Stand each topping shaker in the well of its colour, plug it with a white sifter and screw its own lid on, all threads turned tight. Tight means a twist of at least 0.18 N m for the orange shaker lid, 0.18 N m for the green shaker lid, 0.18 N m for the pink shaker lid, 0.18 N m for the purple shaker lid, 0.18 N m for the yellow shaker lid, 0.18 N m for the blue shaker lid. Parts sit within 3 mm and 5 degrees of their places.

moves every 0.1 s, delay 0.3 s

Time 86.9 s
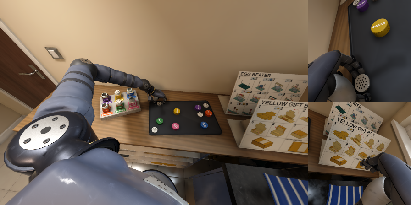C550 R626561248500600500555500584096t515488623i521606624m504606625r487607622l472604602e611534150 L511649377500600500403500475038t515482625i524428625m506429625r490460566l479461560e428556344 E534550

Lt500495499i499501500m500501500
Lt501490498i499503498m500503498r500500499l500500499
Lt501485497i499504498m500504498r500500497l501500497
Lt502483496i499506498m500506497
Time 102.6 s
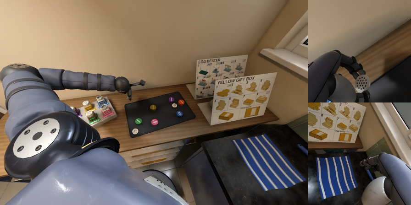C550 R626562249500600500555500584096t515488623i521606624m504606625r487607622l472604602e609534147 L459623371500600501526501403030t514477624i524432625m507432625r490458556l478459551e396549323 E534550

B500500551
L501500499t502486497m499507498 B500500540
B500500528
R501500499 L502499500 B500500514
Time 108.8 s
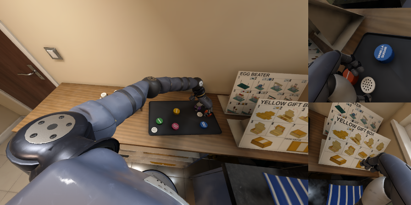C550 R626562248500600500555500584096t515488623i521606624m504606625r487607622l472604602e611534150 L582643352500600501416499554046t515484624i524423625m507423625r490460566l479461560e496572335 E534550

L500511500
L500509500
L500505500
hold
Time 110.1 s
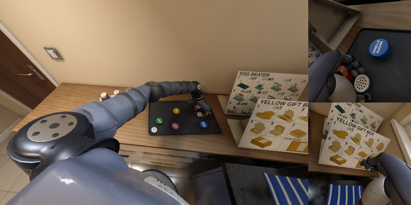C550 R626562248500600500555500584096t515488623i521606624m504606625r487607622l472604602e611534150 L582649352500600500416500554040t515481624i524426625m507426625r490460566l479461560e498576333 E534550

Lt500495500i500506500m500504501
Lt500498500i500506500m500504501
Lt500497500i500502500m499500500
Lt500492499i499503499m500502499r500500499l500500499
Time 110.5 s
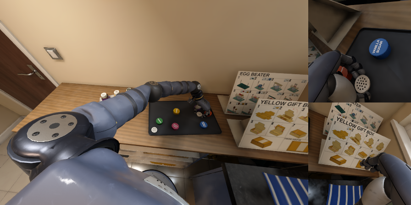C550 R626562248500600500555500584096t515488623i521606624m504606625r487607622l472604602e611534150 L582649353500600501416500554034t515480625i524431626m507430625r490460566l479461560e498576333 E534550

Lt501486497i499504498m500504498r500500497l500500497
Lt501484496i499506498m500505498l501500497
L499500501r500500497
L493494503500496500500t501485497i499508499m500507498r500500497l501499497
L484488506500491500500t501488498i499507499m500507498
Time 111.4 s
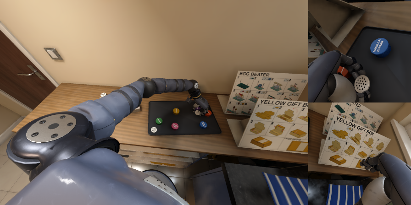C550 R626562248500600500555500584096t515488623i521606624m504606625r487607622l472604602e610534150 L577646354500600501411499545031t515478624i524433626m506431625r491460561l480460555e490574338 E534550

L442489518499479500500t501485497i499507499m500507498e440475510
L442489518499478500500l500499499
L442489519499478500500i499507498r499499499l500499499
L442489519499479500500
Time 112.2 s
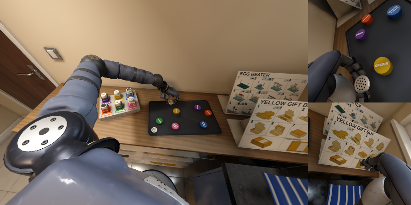C550 R626562248500600500555500584096t515488623i521606624m504606625r487607622l472604602e611534150 L528636370501600501402501482030t515478624i524433625m507432625r490459557l479459551e438554347 E534550

L442490519499478500500t501487498i499506499m499506498r500499500
L442489519500479501500t501489498i500505499
L442489519500479501500
L442489520500479500500
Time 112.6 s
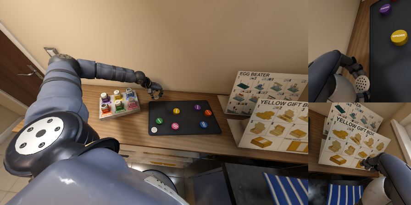C550 R626562248500600500555500584096t515488623i521606624m504606625r487607622l472604602e611534150 L502631379501600501413501451030t515478624i524433625m507432625r490458556l478458551e416550339 E534550

L443490519500479500500
L445491518500479500500i499505499
L451493516500478500500
L459495514500479501500
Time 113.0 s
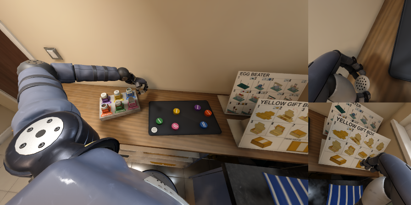C550 R626562248500600500555500584096t515488623i521606624m504606625r487607622l472604602e611534150 L476626387500600501433501426031t515478625i524433625m506432625r490457556l478458551e400549327 E534550

L470499510500483501500
L481501507500487500500
L491501504500493500500
hold
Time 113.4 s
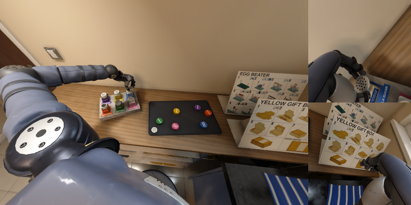C550 R626562248500600500555500584096t515488623i521606624m504606625r487607622l472604602e611534150 L456624394500600501460501408031t515478625i524433626m506432625r490457556l478458551e392549318 E534550

hold
hold
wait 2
L501502501
L502505502
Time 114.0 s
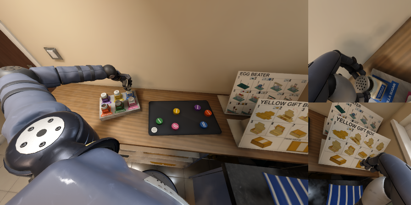C550 R626562248500600500555500584096t515488623i521606624m504606625r487607622l472604602e611534150 L452624395500600501468501405031t515478625i524433626m506432625r490457556l478458551e391549317 E534550

L502506501
L501505501
L500505500
L500505500
L500505500
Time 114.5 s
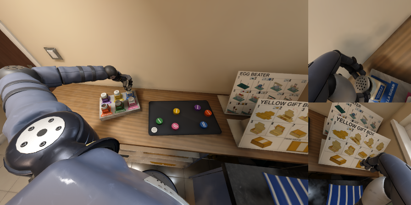C550 R626562248500600500555500584096t515488623i521606624m504606625r487607622l472604602e611534150 L453626395500600500468500405031t515478625i524433626m506432625r490457556l478458551e392549318 E534550

L500505500
L500505500
L500505500
Lt501488498i499504499m501506498
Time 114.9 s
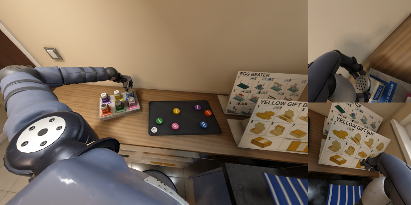C550 R626562248500600500555500584096t515488623i521606624m504606625r487607622l472604602e611534150 L453628396500600501468501405031t515478625i524433626m506432625r490457556l478458551e393549319 E534550

Lt501486497i499505499m501507498
Lt501485497
hold
hold
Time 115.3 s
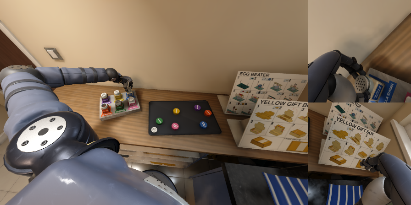C550 R626562248500600500555500584096t515488623i521606624m504606625r487607622l472604602e611534150 L453629396500600501468501405030t515478625i524434625m506432625r490457556l478458551e393549320 E534550

L499503500
L498503500
hold
hold
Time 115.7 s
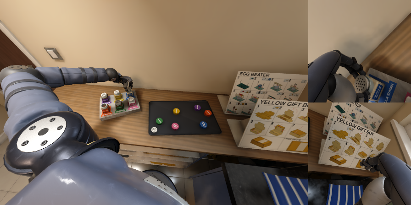C550 R626562248500600500555500584096t515488623i521606624m504606625r487607622l472604602e611534150 L453629396500600501468501405030t515478625i524434625m507432625r490457556l478458551e393549320 E534550

L499502500t501492499i499503500m500504499
L499501500t500499500i500501500m500501500
L499501500t500501500i500499500m500499500
Lt500502500i500497500m500497500
Lt500503500i500496500m500496500
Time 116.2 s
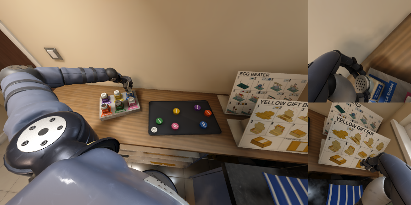C550 R626562248500600500555500584096t515488623i521606624m504606625r487607622l472604602e611534150 L452629396500600501468501405030t515478625i524434626m507431625r490457556l478458551e393549319 E534550

Lt500504500i500492500m500495500r500501502l500501501
Lt500502500i500493500r500501504l500502504
Li500496500l500501503
L500498499t500499500r500501506l501501505
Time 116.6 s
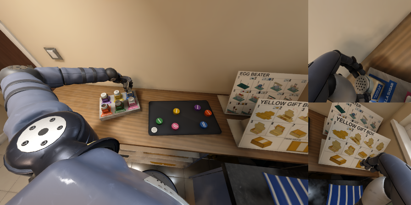C550 R626562248500600500555500584096t515488623i521606624m504606625r487607622l472604602e611534150 L452629396500600501468501405037t515481625i524430626m507428626r490458556l478458551e393549319 E534550

L502489498500502500500
L505480495500504500500r500501505l500500503
L513478485500507500500r500500502l500500502
L523482474500510500500r500500502l500500502
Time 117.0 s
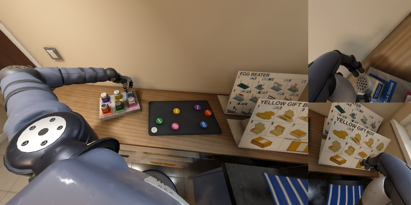C550 R626562248500600500555500584096t515488623i521606624m504606625r487607622l472604602e611534150 L452628395500600500468500405042t515482625i524425626m507425626r490459562l478460556e393549319 E534550

L532492465500511500500
L538503458500511500500
L541510455500512500500l501501501
L541514455500512500500
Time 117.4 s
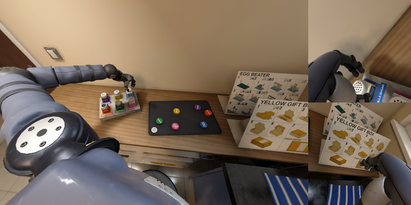C550 R626562248500600500555500584096t515488623i521606624m504606625r487607622l472604602e611534150 L460620387500600501457501410042t515482625i524425626m507425626r490460566l478460559e390548316 E534550

Re499500500 L541516455499511500500e514501517
L541516455499511500500e519500523
L541514456500511500500
L540515455499511500500
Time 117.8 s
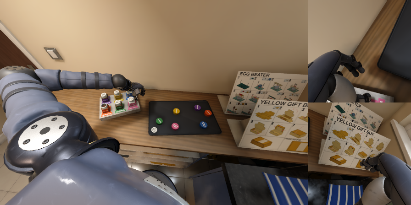C550 R626562248500600500555500584096t515488623i521606624m504606625r487607622l472604602e611534150 L478625367500600501441501419042t515482625i524425626m507425626r490460566l479461560e392549318 E534550

L540515455499512500500
L540515455500512500500
L540515456500511500500
L539515457500511500500e547517525
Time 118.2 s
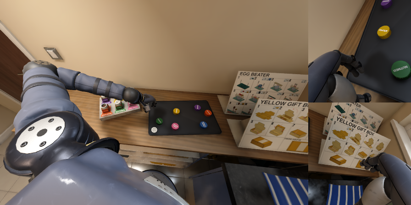C550 R626562248500600500555500584096t515488623i521606624m504606625r487607622l472604602e611534150 L496631348500600501429500430042t515482625i524425626m507425626r490460566l479461560e402550329 E534550

L535513462500511500500e545515520
L529510468500511500500e537515513
L521508476500510500500e528511508
L514505484499507499500e518505505
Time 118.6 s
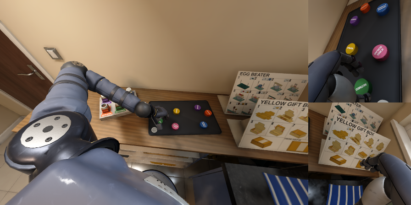C550 R626562248500600500555500584096t515488623i521606624m504606625r487607622l472604602e611534150 L513638328499600501417500444042t515482625i524425626m507425626r490460566l479461560e421557340 E534550

L507503492499504499500
hold
hold
hold
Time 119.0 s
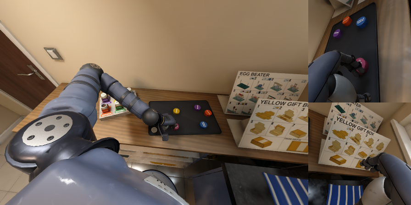C550 R626562248500600500555500584096t515488623i521606624m504606625r487607622l472604602e610533150 L522641319500600500411500455042t515482625i524425626m507425626r490460566l479461560e434562345 E534550

hold
B500500501
B500500511
B500500528
R499500501 L499500501 B500500546
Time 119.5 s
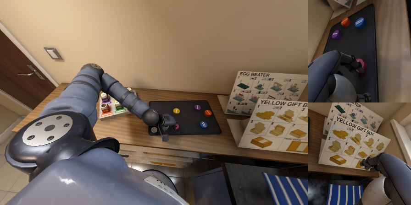C550 R626562248500600500555500584096t515488623i521606624m504606625r487607622l472604602e611533150 L522641319500600500411500455042t515482625i524425626m507425626r490460566l479461560e434562345 E534550

R498500503 L498500501 B500500555
L498500501 B500500555
B500500545
B500500529
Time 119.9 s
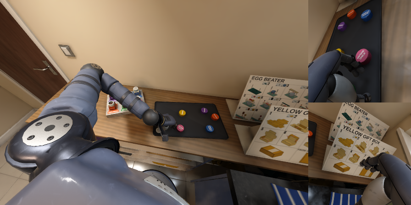C550 R626562249500600500555500584096t515488623i521606624m504606625r487607622l472604602e609533147 L522641319500600500411500455042t515482625i524425626m507425626r490460566l479461560e437562347 E534550

R501500497
R502500497 L502499498
hold
hold
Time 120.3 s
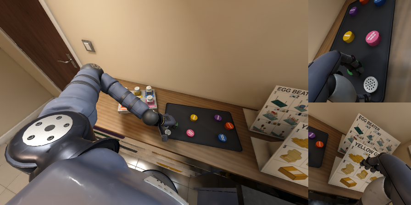C550 R626562249500600500555500584096t515488623i521606624m504606625r487607622l472604602e611534149 L522641319500600500411500455042t515482625i524425626m507425626r490460566l479461560e435562345 E534550

hold
L499506500
L500513500
L500516499
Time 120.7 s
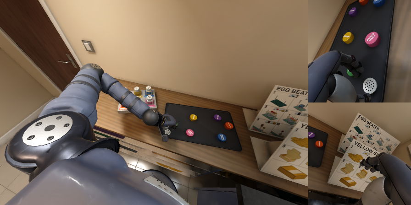C550 R626562248500600500555500584096t515488623i521606624m504606625r487607622l472604602e611534150 L522641319500600500411500455042t515482625i524425626m507425626r490460566l479461560e434562345 E534550

L501515500
L500513500
L500509500
L499505500
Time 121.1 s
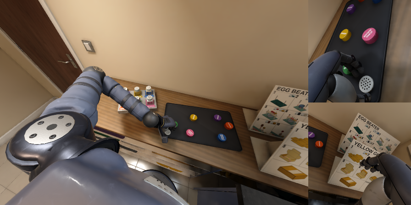C550 R626562248500600500555500584096t515488623i521606624m504606625r487607622l472604602e611534150 L522646319500600500411500455042t515482625i524425626m507425626r490460566l479461560e435565345 E534550

hold
hold
hold
Lt500495500i500505500m499505500
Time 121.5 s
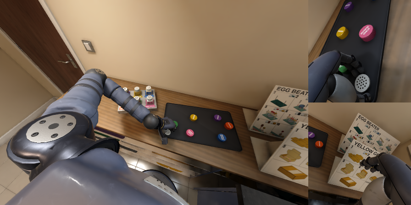C550 R626562248500600500555500584096t515488623i521606624m504606625r487607622l472604602e611534150 L522649319500600500411500455042t515482625i524425626m507425625r490460566l479461560e436568344 E534550

Lt500494500i500506500
Li500506500m500505500
L500501501t500493500i500506500m500505500
Lt500493500i500506500m500505500
Lt500497499i500501500m500506500
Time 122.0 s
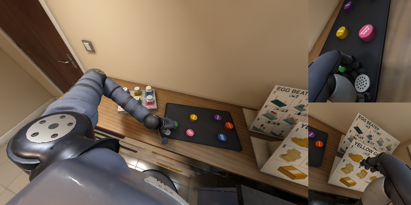C550 R626562248500600500555500584096t515488623i521606624m504606625r487607622l472604602e611534150 L522649319500600500411500455036t515480625i524430626m506429626r490460566l479461560e436568344 E534550

Lt501492498i499502499m500502499
Lt501486497i499504498m500503498r500500498l500499498
Lt501481496i499507498m500504497r500500497l501500497
Lm500505498l501500497
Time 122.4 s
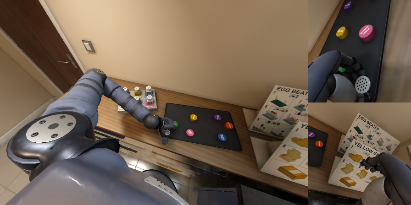C550 R626562248500600500555500584096t515488623i521606624m504606625r487607622l472604602e611534150 L522649319500600500411500455032t515480625i524433626m506433626r490460566l479461560e435567344 E534550

L500499501t501484496r500500497l501500497
L498491502500497500500m500506498r500500497
L493480505500494500500t501485497r500500497l500500498e490489500
L483474511500490499500r500500497l500500498e479483497
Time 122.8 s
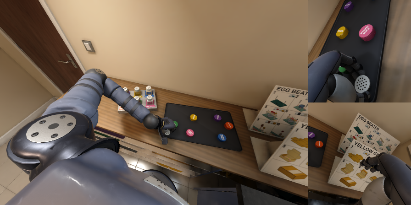C550 R626562248500600500555500584096t515488623i521606624m504606625r487607622l472604602e611534150 L522649319500600500411500455030t515478625i524433625m506432625r490460563l479461557e436568344 E534550

L472473519500486499500e467479492
L461477526500484500500r500499497l500499498e454480484
L453481532500484501500e447482475
L450485534500484500500e444482468
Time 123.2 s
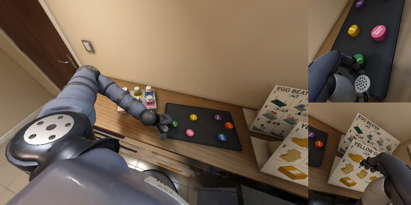C550 R626562248500600500555500584096t515488623i521606624m504606625r487607622l472604602e610534150 L516641322501600500417501445030t515478624i524433625m506432625r490460560l479461554e430563343 E534550

L450488535500485500500t502485497r500499498l500499499e447484463
L449490535500484500500e454486461
L449490535500484500500
L450489535500484501500t501485497r499498499l500499499
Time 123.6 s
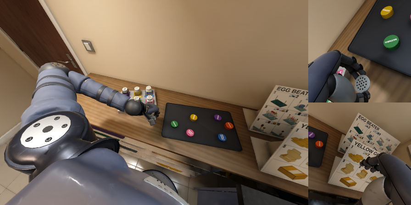C550 R626562248500600500555500584096t515488623i521606624m504606625r487607622l472604602e611534150 L496633336501600500433501426030t515478624i524433625m506432625r490459558l479460552e408555333 E534550

L449490536500484501500
L450490535500484500500
L451491534500484500500
L457492530500484500500
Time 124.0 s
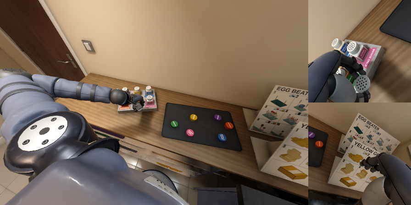C550 R626562248500600500555500584096t515488623i521606624m504606625r487607622l472604602e611534150 L474628352500600500453500412030t515478624i524433625m506432625r490457556l478458551e390550315 E534550

L464495525500485501500
L473499519500487501500
L482501513500490500500
L491501507500494500500
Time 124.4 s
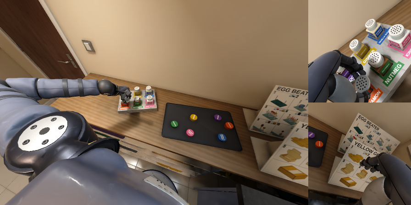C550 R626562248500600500555500584096t515488623i521606624m504606625r487607622l472604602e611534150 L453624366501600500475500403030t515477624i524433625m506432625r490457556l478458551e383547303 E534550

hold
L500500499501500501500
hold
hold
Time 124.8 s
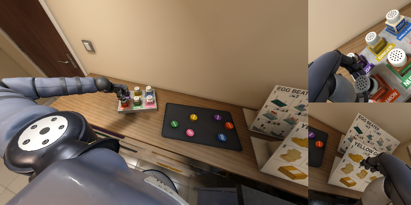C550 R626562248500600500555500584096t515488623i521606624m504606625r487607622l472604602e611534150 L446624371501600499488500401030t515477624i524433625m506432625r490457556l478458551e382547301 E534550

hold
L501501501
L502503502
L502504501
L501505500
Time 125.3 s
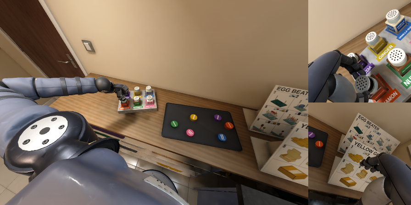C550 R626562248500600500555500584096t515488623i521606624m504606625r487607622l472604602e611534150 L446624370500600500488500401030t515477624i524433625m506432625r490457556l478458551e382547301 E534550

L500505500
L500505500
L500505500
L500505500
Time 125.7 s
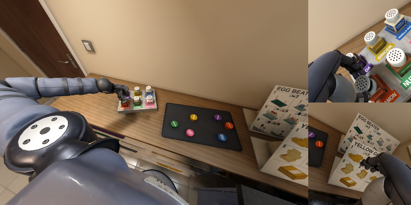C550 R626562248500600500555500584096t515488623i521606624m504606625r487607622l472604602e611534150 L447626371500600500488500401030t515477624i524433625m506432625r490457556l478458551e382547303 E534550

L500505500
L500504500
hold
hold
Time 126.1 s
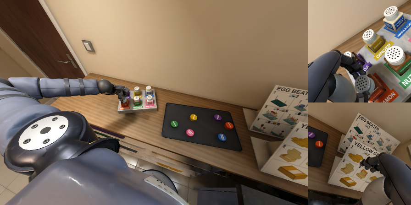C550 R626562248500600500555500584096t515488623i521606624m504606625r487607622l472604602e611534150 L447628371500600500487500401030t515478624i524433625m506432625r490457556l478458551e383547304 E534550

L500501500t501487497
L500500500t501494499i499503499m500503499
Lt500501500i500499500m500499500
L500498500t500502500i500498500m500498500
L502489499t500503500i500497500m500497500e499502495
L507480497500498500500t500503500i500496500m500496500e498503494
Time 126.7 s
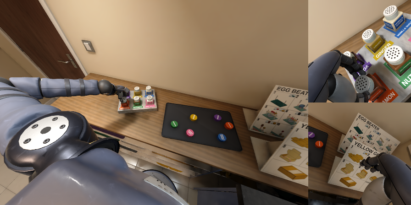C550 R626562248500600500555500584096t515488623i521606624m504606625r487607622l472604602e611534150 L447629371500600500487500401031t515478624i524433625m506432625r490457556l478458551e383547304 E534550

L520478490500496500500t500508500i500490500m500491500r500501502l500501501
L535482484500496500500i500489500m500490500r500502506l501502505
L548493479500496500500r500501504l500502504
L556504476500495500500r500503504l501502504
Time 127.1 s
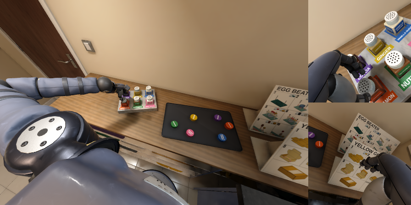C550 R626561248500600500555500584096t515488623i521606624m504606625r487607622l472604602e611534150 L449623370500600500490500401039t514482625i524428625m506428625r490457556l478458551e383548303 E534550

L559511474500495500500r500502504l501501504
L559515473499495500500l501500504e556508557
L559515473499495500500e566509554
L558515473500495500500r500500502e574514546
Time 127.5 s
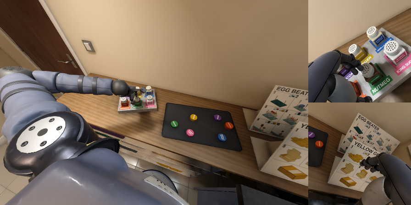C550 R626562248500600500555500584096t515488623i521606624m504606625r487607622l472604602e611534150 L471621360500600501497501400054t514488625i524419625m507419625r490460561l478461556e391549317 E534550

L559515473500495500500l500500501e578519536
L559515473500495500500r500499501e579521526
L559515473500496500500r500499501e579523515
L557516473500496500500e574523506
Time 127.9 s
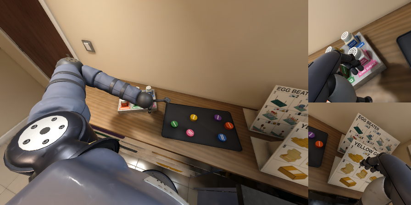C550 R626562248500600500555500584096t515488623i521606624m504606625r487607622l472604602e611534150 L497628348500600500504500400054t514488625i524419625m507419625r490461565l479461559e419554340 E534550

L551515476499495499500e564521498
L542514480499495499500e551519493
L530513486500496500500e537516492
L518512491500498500500e523512493
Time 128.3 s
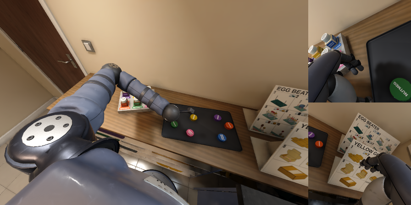C550 R626562248500600500555500584096t515488623i521606624m504606625r487607622l472604602e611534150 L522635337500600500512500401054t514488625i524419625m507419625r490460566l479461560e453563348 E534550

L508507496500499499500e511506496
L502502499
hold
hold
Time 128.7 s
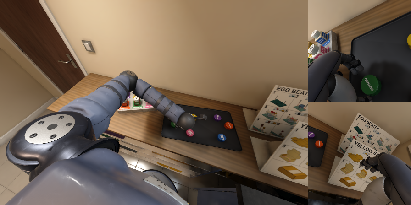C550 R626562248500600500555500584096t515488623i521606624m504606625r487607622l472604602e610534150 L534641331500600500517500402054t514488625i524419625m507419625r490460566l479461560e471571345 E534550

L500505501
L501511501
L500513501
L499513501
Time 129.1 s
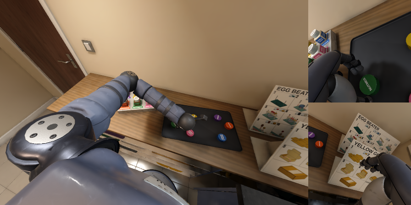C550 R626562248500600500555500584096t515488623i521606624m504606625r487607622l472604602e611534150 L534641331500600500517500402054t514488625i524419625m507419625r490460566l479461560e472571345 E534550

L500511500
L500508500
hold
hold
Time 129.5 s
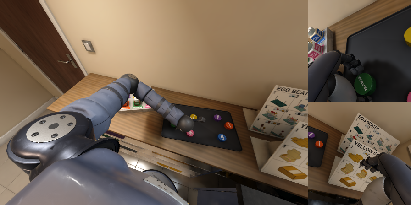C550 R626562248500600500555500584096t515488623i521606624m504606625r487607622l472604602e611534150 L534647332500600500517500402054t514488625i524419625m507419625r490460566l479461560e472574344 E534550

hold
Lt501495500i500505500m500505500
hold
Lt500495500i500505500m500505500
Lt500496500i500505500m500505500
